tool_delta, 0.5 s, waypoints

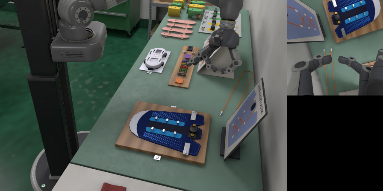R 319 574 1010, -8 95 -31, -80 12 58, 17, tips 0 -21 158, 30 125 157, 0 19 160, -30 125 157. Base. Camera 1566, 1 57 82, 100 -2 0

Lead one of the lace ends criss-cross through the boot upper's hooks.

R441471639484508478501t500501499i500500500m500500500r500500500 B500500500
